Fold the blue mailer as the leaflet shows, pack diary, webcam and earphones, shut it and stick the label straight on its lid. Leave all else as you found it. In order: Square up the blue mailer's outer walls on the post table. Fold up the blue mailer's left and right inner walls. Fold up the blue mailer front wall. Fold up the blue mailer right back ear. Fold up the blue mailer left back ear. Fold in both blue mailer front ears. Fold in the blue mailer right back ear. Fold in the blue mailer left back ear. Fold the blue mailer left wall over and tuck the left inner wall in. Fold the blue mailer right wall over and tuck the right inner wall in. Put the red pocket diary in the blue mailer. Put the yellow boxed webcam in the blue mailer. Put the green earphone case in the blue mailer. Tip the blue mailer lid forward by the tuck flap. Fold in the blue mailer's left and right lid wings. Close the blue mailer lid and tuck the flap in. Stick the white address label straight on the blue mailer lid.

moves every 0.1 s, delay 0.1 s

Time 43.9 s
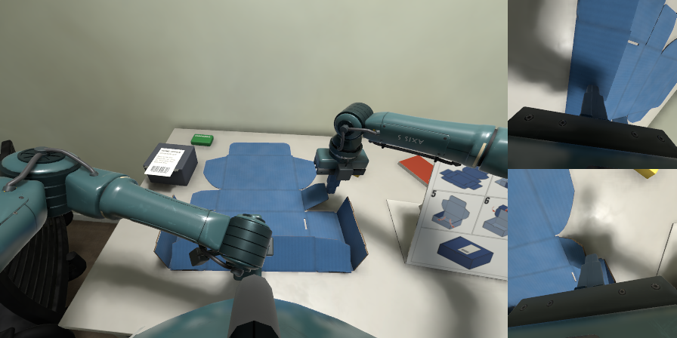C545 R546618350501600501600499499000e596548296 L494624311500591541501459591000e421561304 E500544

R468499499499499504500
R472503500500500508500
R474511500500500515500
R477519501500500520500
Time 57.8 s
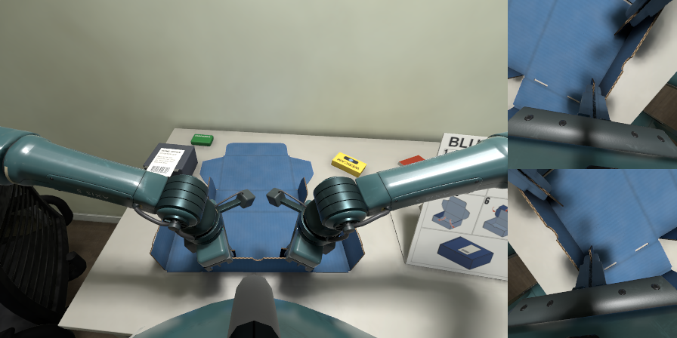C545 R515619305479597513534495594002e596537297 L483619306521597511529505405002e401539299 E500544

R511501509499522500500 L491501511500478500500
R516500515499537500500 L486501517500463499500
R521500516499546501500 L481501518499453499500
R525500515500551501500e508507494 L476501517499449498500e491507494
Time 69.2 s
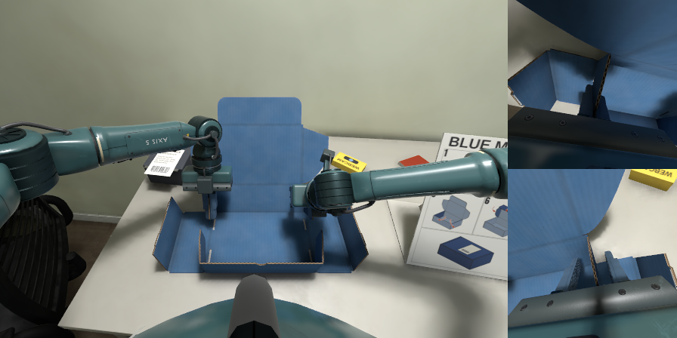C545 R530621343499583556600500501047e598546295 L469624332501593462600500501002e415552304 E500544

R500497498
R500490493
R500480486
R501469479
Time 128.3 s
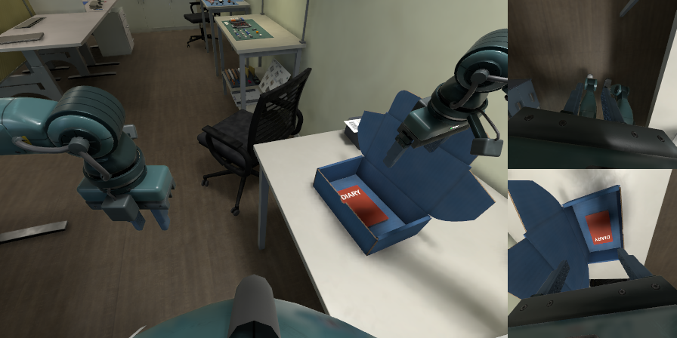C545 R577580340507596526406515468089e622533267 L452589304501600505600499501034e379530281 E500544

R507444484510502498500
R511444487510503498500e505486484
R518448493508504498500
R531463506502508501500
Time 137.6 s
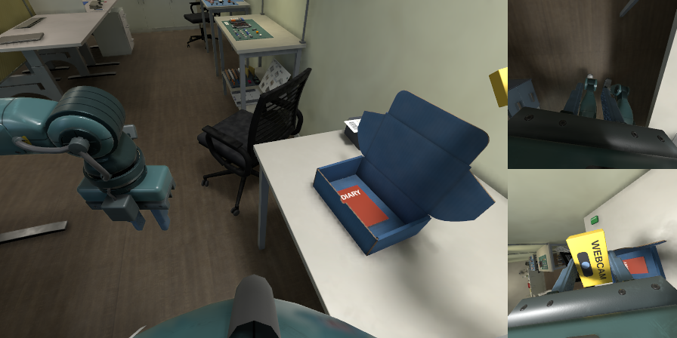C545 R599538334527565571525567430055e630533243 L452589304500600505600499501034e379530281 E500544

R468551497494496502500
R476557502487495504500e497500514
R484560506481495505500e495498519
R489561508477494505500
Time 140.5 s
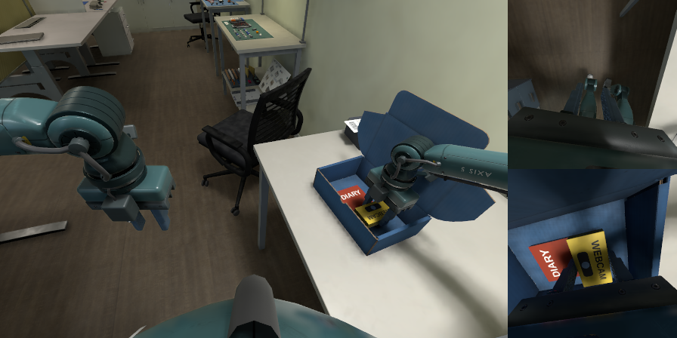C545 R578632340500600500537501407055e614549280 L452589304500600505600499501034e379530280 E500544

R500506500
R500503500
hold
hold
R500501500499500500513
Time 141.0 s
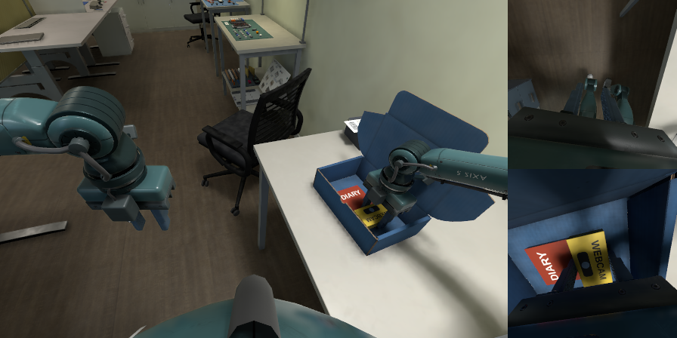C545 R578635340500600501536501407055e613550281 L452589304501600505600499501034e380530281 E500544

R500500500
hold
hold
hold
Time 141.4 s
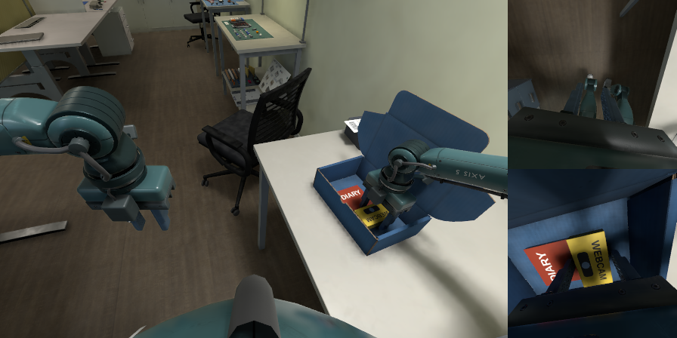C545 R578635340500600500537500407068e613550281 L452589304500600505600499501034e379530280 E500544

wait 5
R500501499
hold
hold
hold
R500487500
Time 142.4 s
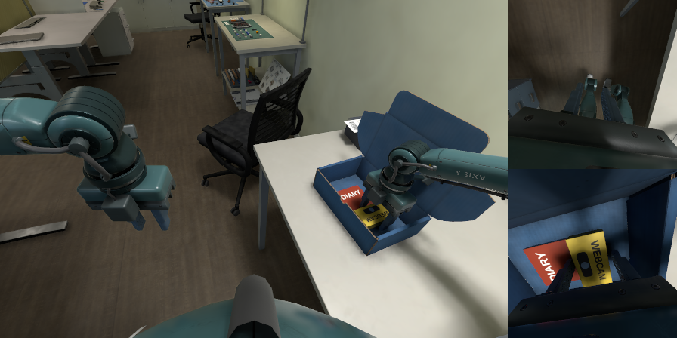C545 R578635340500600500537500407068e613550280 L452589304500600505600499501034e379530281 E500544

R500472500
R500457499500498500500
R501450495500495500500
R506458483500484500500
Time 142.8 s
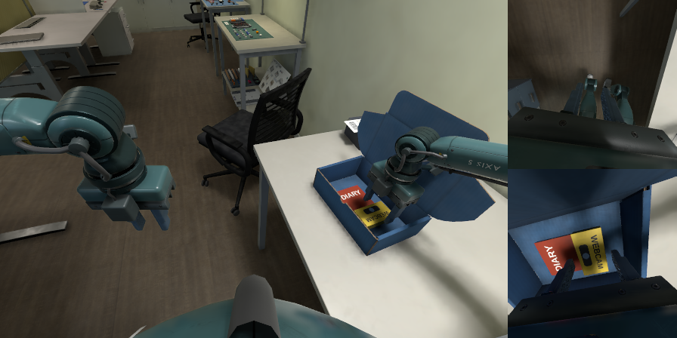C545 R578627340500600500537500407068e615546278 L452589304500600505600499501034e379530281 E500544

R511472470500472500500
R514480464500467500500
R513484466500467500500
R510487473499473500500
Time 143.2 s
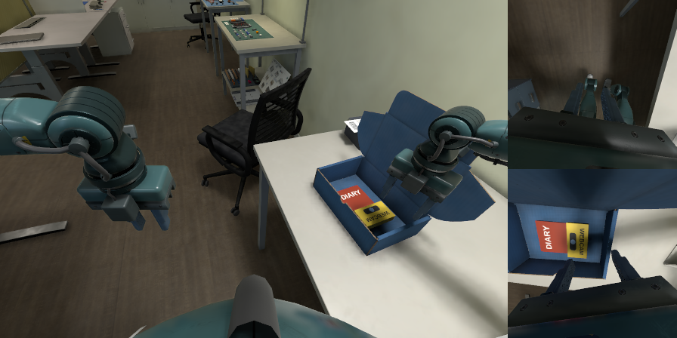C545 R582609328500600501568501427068e623540266 L452589304501600505600499501034e379530281 E500544

R507491480499481500500
R504496489499490500500
hold
hold
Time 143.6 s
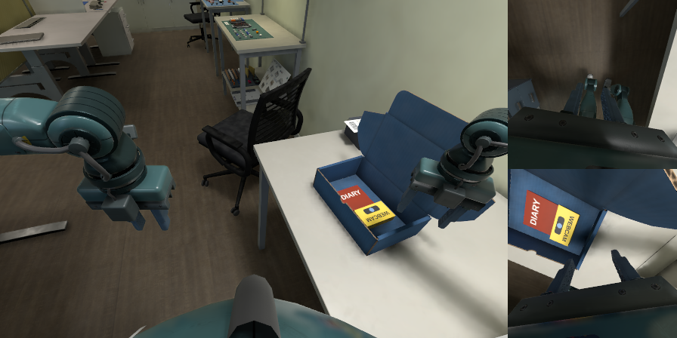C545 R585605320500600500587500450068e627539257 L452589304501600505600499501034e379530281 E500544

hold
R500500500
B500501497
B500503493
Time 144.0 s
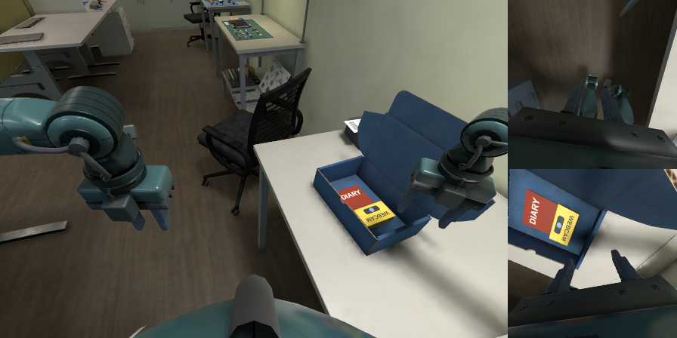C545 R585605319500600500587500451068e627539257 L452589304500600505600499501034e379530281 E500544

B501506488
B503509483
B504511477
B504513472
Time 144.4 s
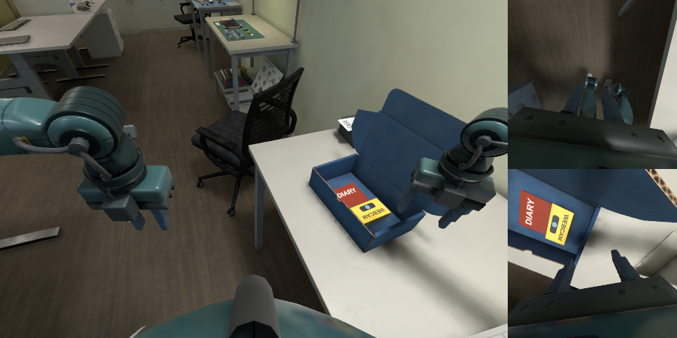C545 R585605320500600500587500451068e627539258 L452589304500600505600500501034e379530281 E500544

B505515467
B505517463
B506519459
B507522455
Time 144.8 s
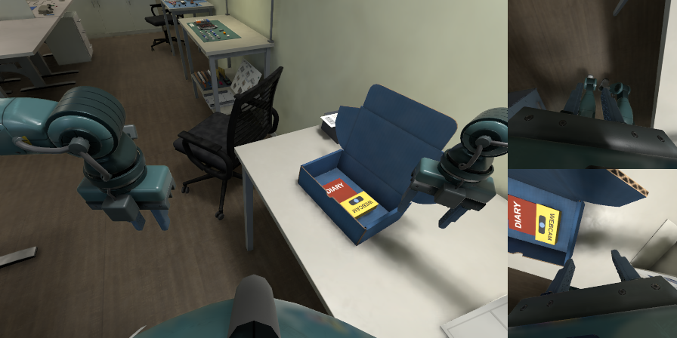C545 R585605319500600500587500450068e627539259 L452589304500600505600499501034e380530278 E500544

B508524450
B508525446
B509526442
B510528439
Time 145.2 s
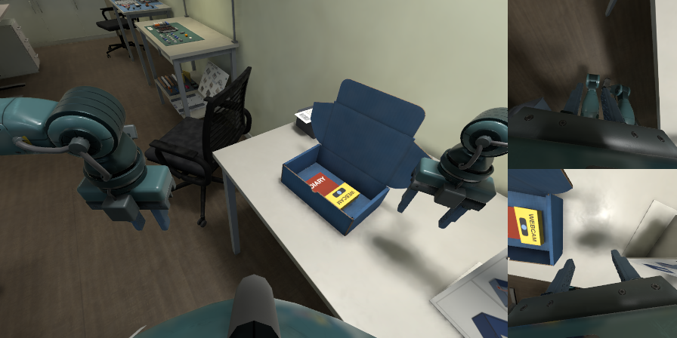C545 R585605319500600500587500450068e627539257 L452589304500600505600499501034e380530281 E500544

B511530436
B511532432
B511533429
B512534427
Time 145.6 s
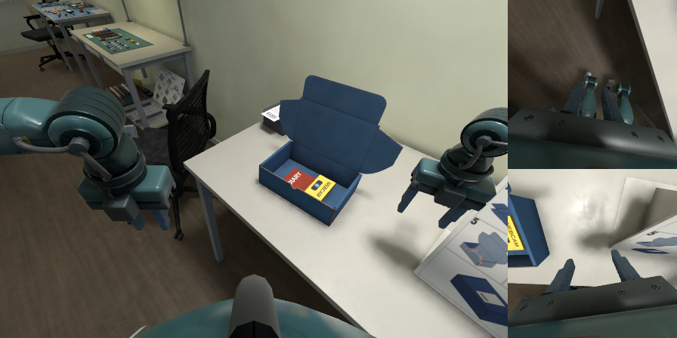C545 R585605319500600500587500450068e627539257 L452589304500600505600499501034e380530281 E500544

B513535425
B513536423
B513536421
B513537419
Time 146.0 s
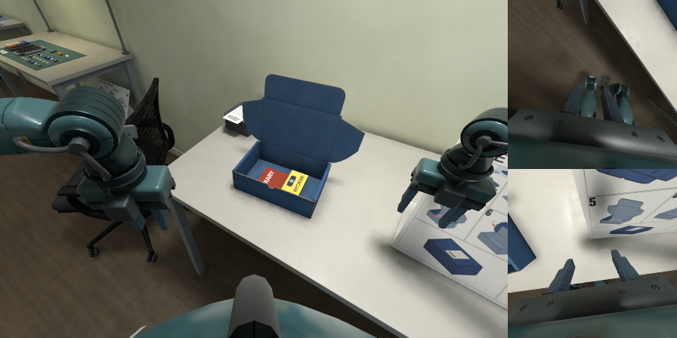C545 R585605319500600500587500450068e628539261 L452589304500600505600499501034e380530276 E500544

B514538419
B514538418
B514538417
B514538417
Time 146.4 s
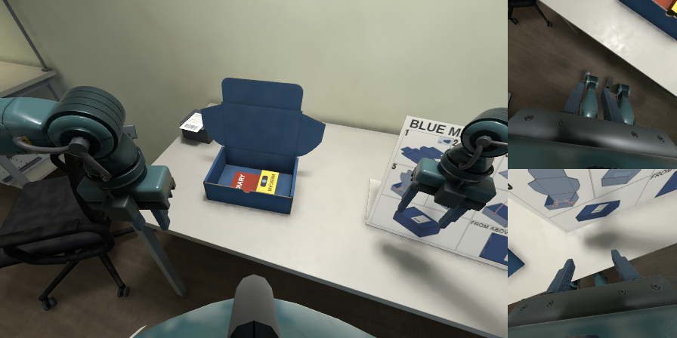C545 R585605319500600500587500450068e628539261 L452589304501600505600499501034e380530276 E500544

B514538417
B514538418
B514538418
B514537420
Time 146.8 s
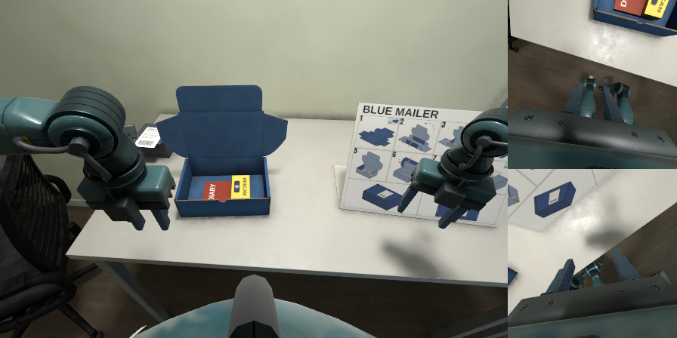C545 R585605319500600500587500450068e628539261 L452589304500600505600499501034e380530276 E500544

B513537421
B512536423
B512535425
B512533428
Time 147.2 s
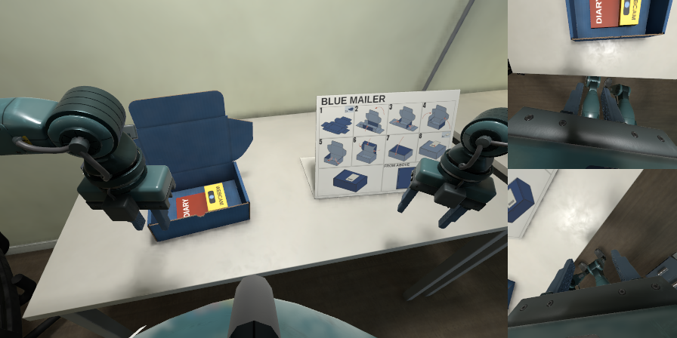C545 R585605319500600500587500450068e628539261 L452589304500600505600499501034e380530277 E500544

B512532430
B511531433
B510530436
B510528439
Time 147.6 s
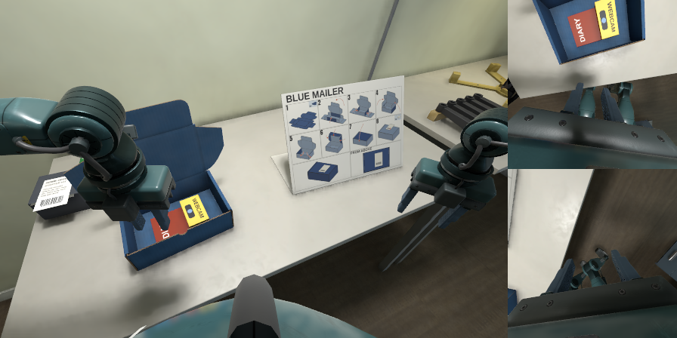C545 R585605319500600500587500450068e628539260 L452589304500600505600499501034e380530277 E500544

B509527443
B508525447
B508523451
B507521455
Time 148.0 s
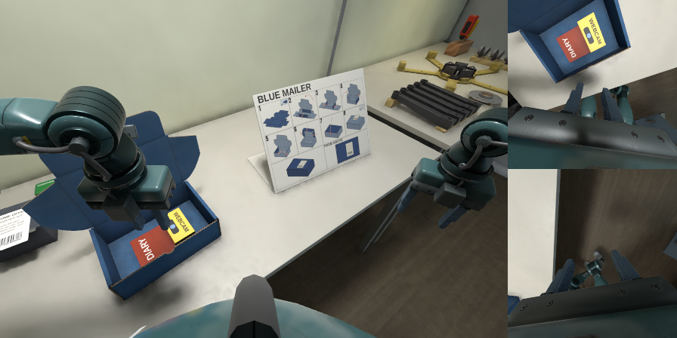C545 R585605319500600500587500450068e628539260 L452589304500600505600499501034e380530278 E500544

B506519459
B505517464
B505515468
B504512473
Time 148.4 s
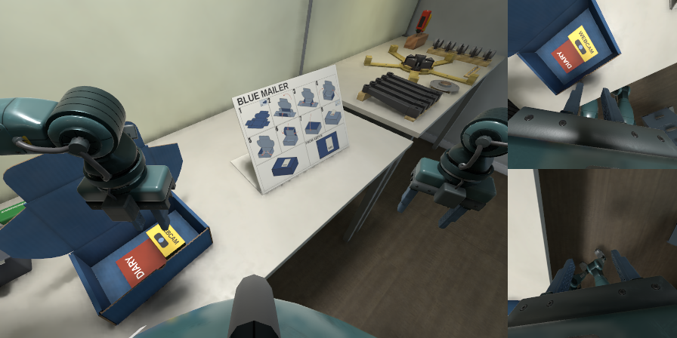C545 R585605319500600500587500450068e627539259 L452589304500600505600499501034e380530279 E500544

B503510478
B502508484
B502506489
B501503494
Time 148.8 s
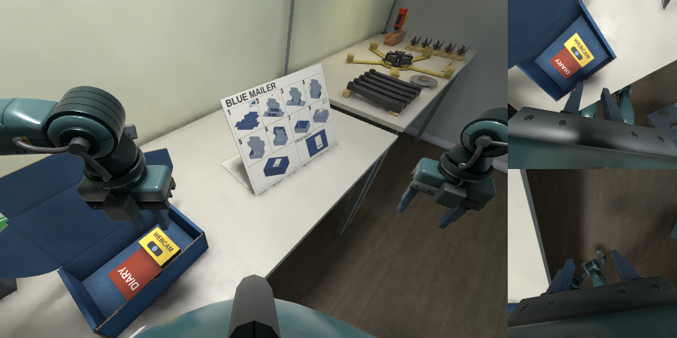C545 R585605319500600500587500450068e627539258 L452589304500600505600499501034e380530280 E500544

hold
hold
hold
hold
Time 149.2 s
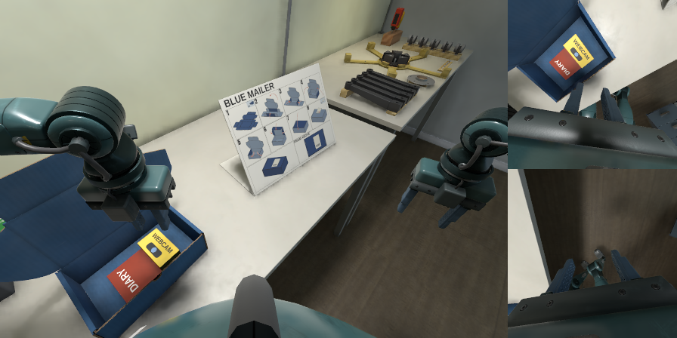C545 R585605319500600500587500450068e627539258 L452589304500600505600499501034e379530281 E500544

R500502500 L500502500
R500507500e500507500 L500507500e500507500
R500514500e500515500 L500514500e500515500
R500517500e500519500 L500517500e500518500
R500514500e500515500 L500514500e500515500
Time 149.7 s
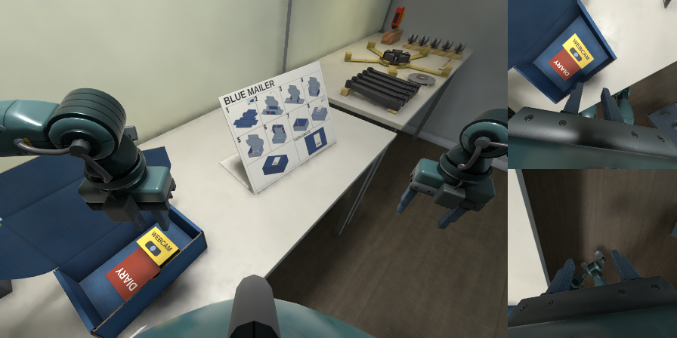C545 R585606319500600500587500450068e627540258 L452589304500600505600499501034e379530281 E500544

R500508500e500509500 L500508500
Re501502499
hold
hold
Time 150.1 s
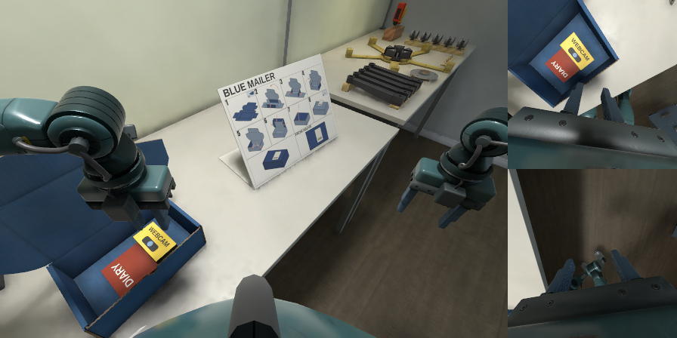C545 R585605319500600500587500450068e627539257 L452589304501600505600499501034e379530281 E500544

hold
L501493506504495496540
L502483513508489491540
L502473521513483486540
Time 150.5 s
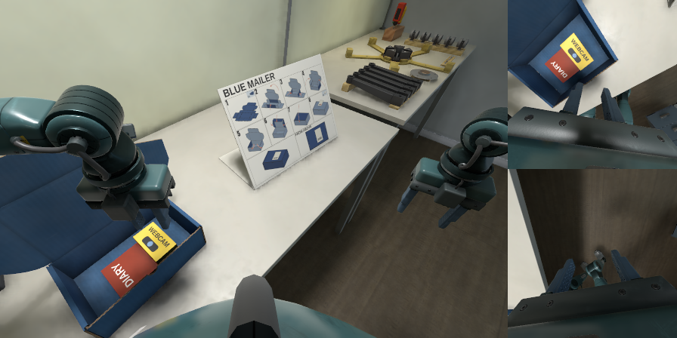C545 R585605319500600500587500450068e627539257 L452589305501600505600499502035e379530279 E500544

L502467527517479483540
L502464529518477482540
L502462530518476481540
L500461531519476480535e491498482
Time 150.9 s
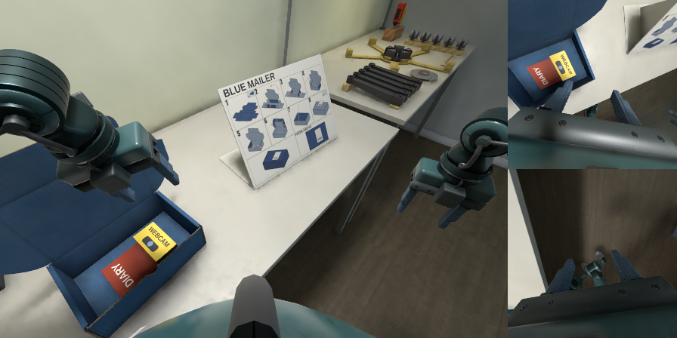C545 R585605320500600500587500450068e627539258 L453574316520592534591470530075e372529270 E500544

L498461531519476481500e492497486
L493458531518476482500
L486455530517476482500
L473455528514479485500
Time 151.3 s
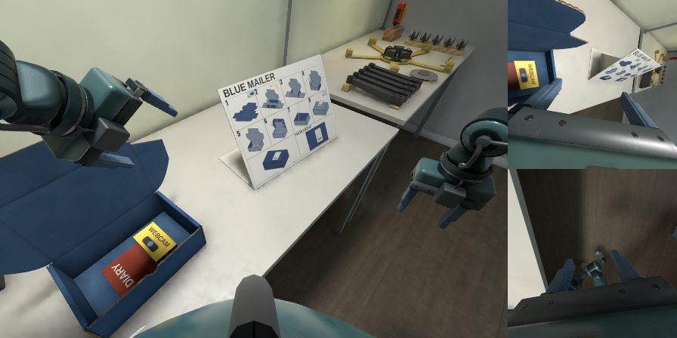C545 R585605320500600500587500450068e627539258 L451556330525571566562436545110e369529264 E500544

L462458524510483490500
L452466518504488497500
L446474511498494502500
L443479506494499505500
